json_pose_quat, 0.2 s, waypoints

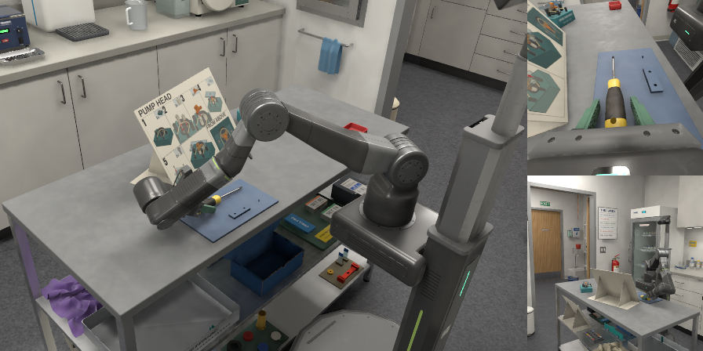R 443 384 24, 7 -82 -57, -100 -8 0, 55. Base. Camera -496 1096 901, 59 -60 -54, -68 -73 6
{"arm": {"position": [0.443, 0.384, 0.024], "rotation": [0.315, 0.653, -0.599, 0.340], "gripper": 0.055}, "base": [0.000, 0.000, 0.000]}

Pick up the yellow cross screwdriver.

{"arm": {"position": [0.443, 0.384, 0.025], "gripper": 0.015}}
